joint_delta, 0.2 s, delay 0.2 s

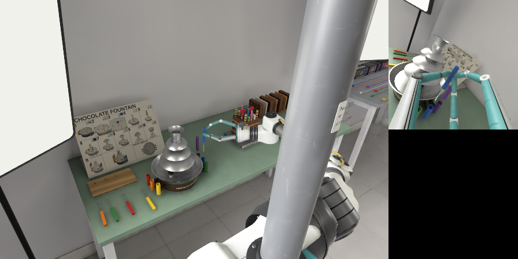R joints 36 59 -23 65 142 -56 7, 719 -427 223, 70 71 -11, 71 -70 1, 8, tips 0 -14 199, 5 6 197, -6 6 197. Torso joints 391. Base. Camera -152 229 907, 70 -48 -52, -56 -83 1

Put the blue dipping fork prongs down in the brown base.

R496456511438488470458492t500511497i495492497m506493497 B500500500
